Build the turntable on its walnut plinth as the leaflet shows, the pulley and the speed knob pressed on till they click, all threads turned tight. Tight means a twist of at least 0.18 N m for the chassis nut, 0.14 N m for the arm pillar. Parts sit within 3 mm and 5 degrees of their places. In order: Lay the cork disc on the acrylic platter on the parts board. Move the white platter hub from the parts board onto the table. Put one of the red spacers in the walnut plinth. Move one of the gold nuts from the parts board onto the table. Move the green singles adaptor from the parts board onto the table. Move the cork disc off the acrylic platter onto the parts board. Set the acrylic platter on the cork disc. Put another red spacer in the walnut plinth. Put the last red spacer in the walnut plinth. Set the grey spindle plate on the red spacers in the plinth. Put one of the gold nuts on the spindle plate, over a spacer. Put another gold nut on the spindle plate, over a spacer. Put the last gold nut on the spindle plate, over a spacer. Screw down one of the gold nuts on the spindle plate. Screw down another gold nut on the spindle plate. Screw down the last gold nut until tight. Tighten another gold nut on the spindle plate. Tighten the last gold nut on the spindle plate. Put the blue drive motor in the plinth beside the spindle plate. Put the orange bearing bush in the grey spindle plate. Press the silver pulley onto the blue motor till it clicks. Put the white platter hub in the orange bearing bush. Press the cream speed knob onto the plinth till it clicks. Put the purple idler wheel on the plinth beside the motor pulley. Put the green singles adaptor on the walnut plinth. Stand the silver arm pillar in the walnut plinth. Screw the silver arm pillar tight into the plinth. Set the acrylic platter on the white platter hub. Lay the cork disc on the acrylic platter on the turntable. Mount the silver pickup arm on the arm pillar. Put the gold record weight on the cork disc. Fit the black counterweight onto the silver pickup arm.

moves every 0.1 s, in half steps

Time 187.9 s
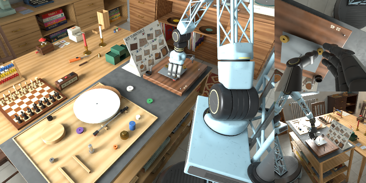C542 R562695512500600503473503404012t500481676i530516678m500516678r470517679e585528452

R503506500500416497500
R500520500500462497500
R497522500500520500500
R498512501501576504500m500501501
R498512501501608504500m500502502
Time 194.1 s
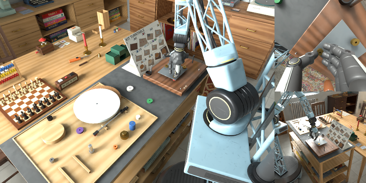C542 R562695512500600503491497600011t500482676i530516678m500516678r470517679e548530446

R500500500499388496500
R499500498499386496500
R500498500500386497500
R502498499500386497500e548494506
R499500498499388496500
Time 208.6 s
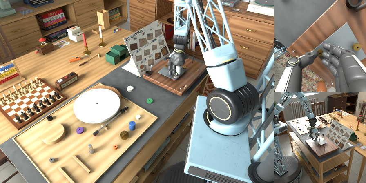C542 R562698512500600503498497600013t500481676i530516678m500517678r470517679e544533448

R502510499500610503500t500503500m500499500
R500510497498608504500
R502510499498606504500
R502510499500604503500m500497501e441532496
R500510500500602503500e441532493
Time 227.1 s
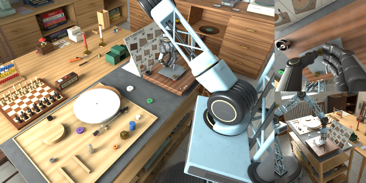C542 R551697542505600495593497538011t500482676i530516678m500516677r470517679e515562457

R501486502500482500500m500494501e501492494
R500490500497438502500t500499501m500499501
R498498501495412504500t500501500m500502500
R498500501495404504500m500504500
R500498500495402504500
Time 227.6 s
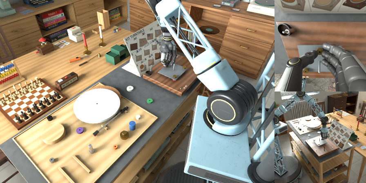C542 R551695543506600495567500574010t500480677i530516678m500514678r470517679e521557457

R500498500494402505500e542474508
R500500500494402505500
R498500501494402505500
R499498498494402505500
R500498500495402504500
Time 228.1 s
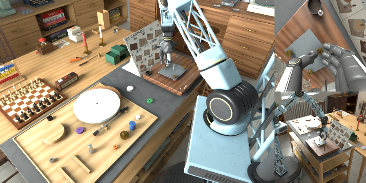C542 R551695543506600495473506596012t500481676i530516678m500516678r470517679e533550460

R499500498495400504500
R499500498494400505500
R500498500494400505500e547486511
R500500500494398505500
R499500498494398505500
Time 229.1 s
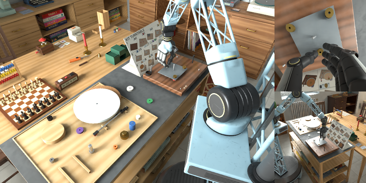C542 R551695542506600495417502444012t500481676i530516678m500516678r470517679e559544465

R499500498494398505500
R503500500495398504500
R503504500495412504500
R499514498497450502500
R499520498498496501500
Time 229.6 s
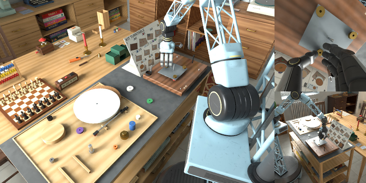C542 R551696542506600496480497402012t500481676i530516678m500516678r470517679e570544468

R499514498503548500500
R499510498506586498500t500500499m500501500
R498510501506604495500m500501501
R498510501506606495500
R500508500506606495500m500501502e439508490
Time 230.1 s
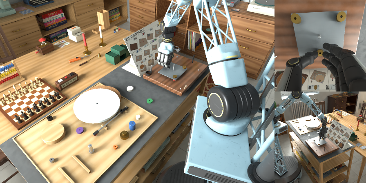C542 R551697542505600496423502436013t500481675i530516678m500518678r470517679e561545467

R500508500506606495500m500499502e437510491
R500506500505606493500t500500501m500496501e440512491
R502506499505606496500
R502506499506606495500
R502506499506604495500
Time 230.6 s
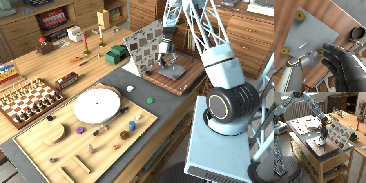C542 R551697543506600496404507526016t500481676i530516678m500520681r470517679e547547464

R500506500506604495500
R502506499505606496500e441522490
R502506499505606496500
R499506498506606495500
R502506499506606495500
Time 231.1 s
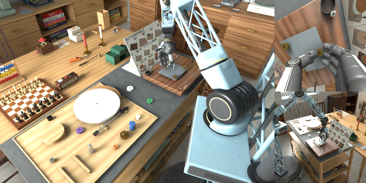C542 R551697543506600495466506594016t500480676i530516678m500519681r470517679e533551461

R502506499506604495500
R500506500506602495500m500498498
R499506498506600495500t500502499m500499498
R499506498506600495500t500503499m500500498e449532490
R500508500506588495500t500504499m500498498
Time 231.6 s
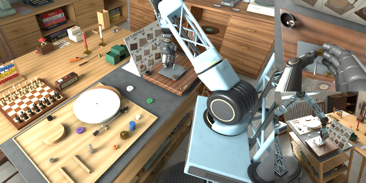C542 R551697542506600495554501584016t500481675i530516678m500521680r470517679e521558458

R501506502503552498500m500495497
R501506502502520499500t500503500m500491496
Rt500502501m500488496
hold
R501506502502512499500t500500501m500499501
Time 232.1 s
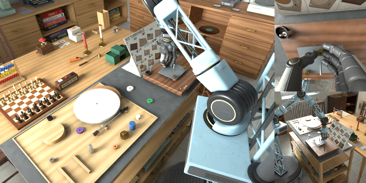C542 R551697542505600495572500569012t500481676i530516678m500517677r470517679e518560458

R500508500503546498500t500500499m500499502
R500508500505578496500t500501499
R500500500505564496500
R500488500503526498500t500503499e483506491
R500486500498476501500e503490495
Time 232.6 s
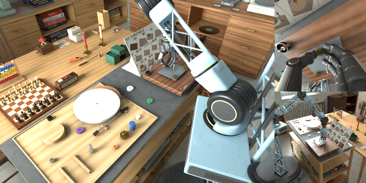C542 R551696543506600495594496535012t500481676i530516678m500516679r470517679e513563456

R500492500497434502500m500500499
R501498502495410504500t500500501
R498498501494404505500t500499501
R498498501494404505500
R500498500495402504500t500499500
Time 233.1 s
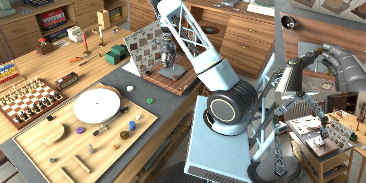C542 R551695543506600495543502590011t500482676i530516678m500516678r470517679e523555458

R500500500495402504500e539476508
R497500500494402505500
R497500500494402505500
R500498500494402505500
R502498499494400505500
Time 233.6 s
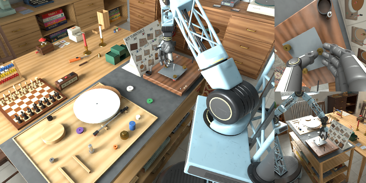C542 R551695543506600495455507589011t500481676i530516678m500516678r470517679e535549460

R500500500494398505500
R500500500494398505500e545486508
R499500498494398505500
R499500498494398505500
R500498500495400504500
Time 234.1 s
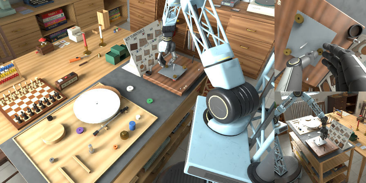C542 R551695542506600495401507514011t500481676i530516678m500516678r470517679e548545463

R502498499494400505500
R499500498494398505500
R500500500494398505500
R502500499494398505500
R502498499494398505500e546496510
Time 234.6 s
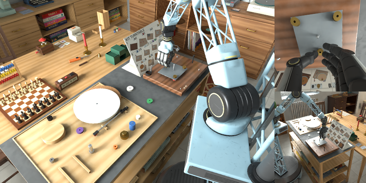C542 R551695542506600495431501428011t500481676i530516678m500516678r470517679e562544466

R502500499494398505500
R500504500495414504500
R500516500497454502500
R500520500501502502500
R499514498504554499500
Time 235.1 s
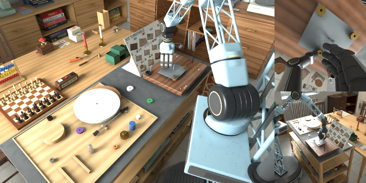C542 R551697542506600496479497402012t500482676i530516678m500517678r470517679e569544469

R499510498505590496500m500500501
R498510501505602496500
R498508501506604495500t500499501
R500508500506606495500m500500501e439508490
R498508501506606495500t500500501m500499501
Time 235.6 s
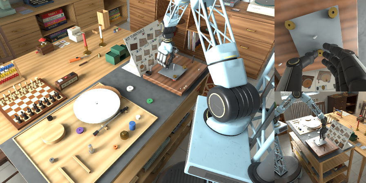C542 R551697542505600496411503454014t500481676i530516678m500518678r470517679e557545466

R500508500506606495500m500498501
R502508499506606495500
R502506499505606496500
R500506500505604496500t500501500m500497498
R500508500506604495500t500501499
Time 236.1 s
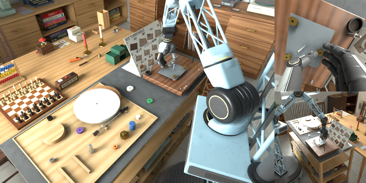C542 R551697543505600496411507546015t500481676i530516678m500519680r470517679e544547463

R502506499505606493500m500496498e439524490
R502506499506606495500t500502499m500494497
R500506500506602495500m500492496
R502506499505600496500m500490496
R500506500505602496500e449528490
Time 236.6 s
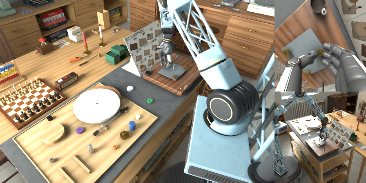C542 R551698543506600495484506599014t500481675i530516678m500518678r470517679e530553461

R500506500506602495500
R499506498506600495500
R500506497506600495500t500501501m500499501
R499506498506600495500t500502501m500499502
R499506498506598495500t500503501m500498502e450536488
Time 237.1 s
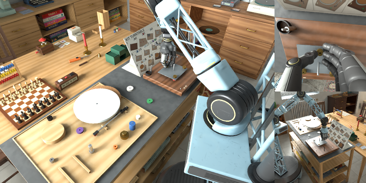C542 R551697543505600495562501579014t500480676i530516678m500518678r470517679e518560458

R500506500506594495500t500503501m500496501
R500500500505566496500t500503500m500495499
R500488500m500494497
R501488502502508499500t500500499m500499498
Rt500499498m500501498
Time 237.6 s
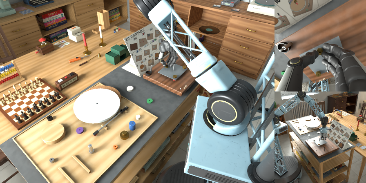C542 R551695543505600495594497534008t500483676i530516678m500514678r470517679e512563455

R500498500t500498499m500503500
Rt500499500
R500498500500498500500
R500498500498468501500
R500500500495432504500
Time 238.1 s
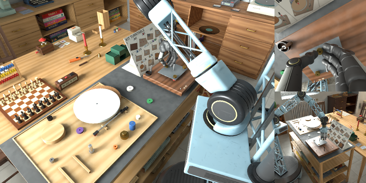C542 R551695543506600496591497542012t500481676i530516678m500516678r470517679e513562455

R500500500494410505500e536474510
R500500500494404505500
R497498500495402504500
R500498500495402504500
R500500500494402505500
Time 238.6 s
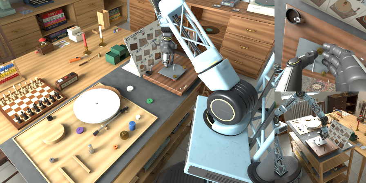C542 R551695543506600495526503597012t500481676i530516678m500516678r470517679e524554458

R500500500494404505500
R500498500494404505500e542480508
R499498498495402504500
R497500500495400504500
R500500500494398505500
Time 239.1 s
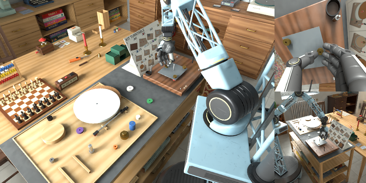C542 R551695543506600496439507579012t500481676i530516678m500516678r470517679e536549460

R500500500494398505500
R499500498494398505500
R499500498494398505500
R502498499494398505500e546488510
R502498499494398505500
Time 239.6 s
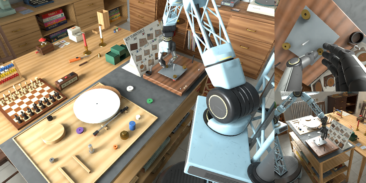C542 R551695542506600496400506505012t500481676i530516678m500516678r470517679e550545463

R499500498494398505500
R500500500494398505500
R500500500494398505500
R500498500495398504500
R502498499495398504500
